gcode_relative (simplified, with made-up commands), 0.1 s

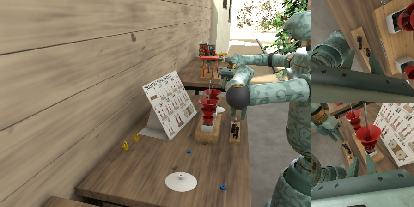R 475 -185 949, 21 78 -59, 96 -26 -1, 23. L 397 49 869, 3 3 -100, 81 -59 1, 44. Base. Camera 411 1286 1344, 30 -90 -33, -95 -31 -2

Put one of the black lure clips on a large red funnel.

T2 G91 G1 X-1.3 Y1.7 Z-2.4 A-0.4 B0.3 C1.9 S43.9
